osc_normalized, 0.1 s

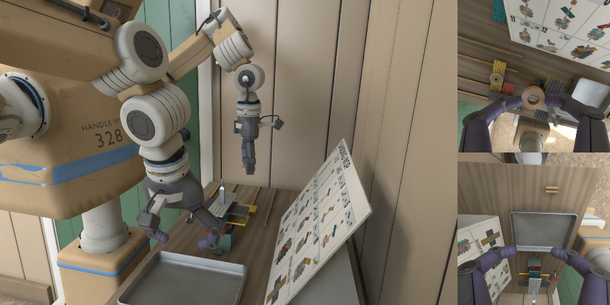R 341 -226 171, 0 26 -97, -100 1 0, 52, tips 0 -34 133, 0 34 133. L 385 97 187, 0 0 -100, 32 -95 0, 30, tips 0 23 129, 0 -24 130. Base. Camera 522 -631 465, -24 93 -29, 97 25 0

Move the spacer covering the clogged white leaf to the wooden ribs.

[0.000, 0.000, 0.000, 0.000, 0.000, 0.000, 0.18, 0.000, 0.000, 0.000, 0.000, 0.000, 0.000, 0.031, 0.039, -0.107, -0.003, 0.003, -0.014, 0.75, 0.000, 0.000, 0.000, 0.000, 0.000, 0.000, 0.000, 0.000, 0.000]
